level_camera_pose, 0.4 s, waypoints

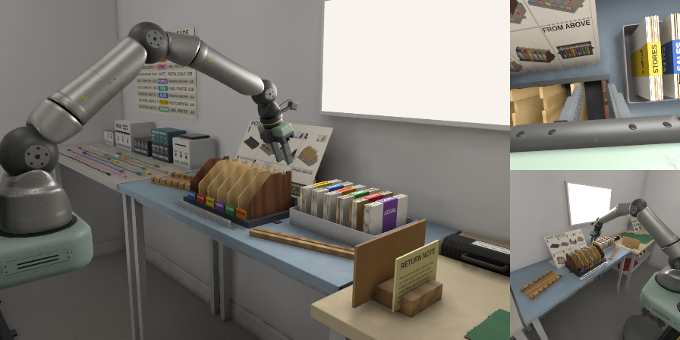R 90 255 1349, 29 93 23, 62 1 -78, 36. Base. Camera 1238, 0 21 98, 100 0 0
R523564587529593523562501422036 B500500500

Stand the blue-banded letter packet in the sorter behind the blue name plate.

B502399500
